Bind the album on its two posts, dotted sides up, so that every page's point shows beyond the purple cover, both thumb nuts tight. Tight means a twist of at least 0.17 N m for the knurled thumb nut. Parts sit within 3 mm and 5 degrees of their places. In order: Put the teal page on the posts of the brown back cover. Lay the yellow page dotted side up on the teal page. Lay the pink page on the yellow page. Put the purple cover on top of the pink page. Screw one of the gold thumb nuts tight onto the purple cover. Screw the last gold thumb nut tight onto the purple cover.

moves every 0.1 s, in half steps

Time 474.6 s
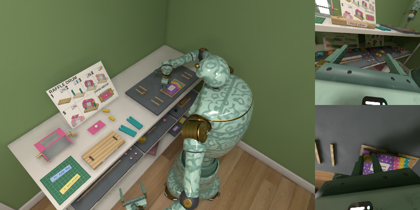C549 R524774529499600501534499594024e591710555 L473794345464508593593503536110e546746315

R503502498500616500500
R505502497499616498500
R504502495499616498500
R504502495497616499500
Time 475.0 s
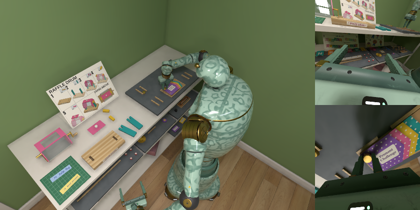C549 R524774529499600501590500543024e592714554 L473794346464508593593503536110e546746315

R504502495498616501500
R502502496500616500500
R501502494499616498500
R501502494497616499500
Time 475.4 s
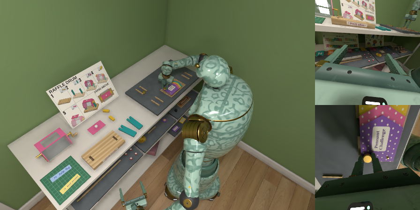C549 R524775529499600501585501447024e593720553 L473794345464508593593503536110e546746315

R502502496497616499500
R502502496500616500500
R501502497500598500500
R501502497499552498500
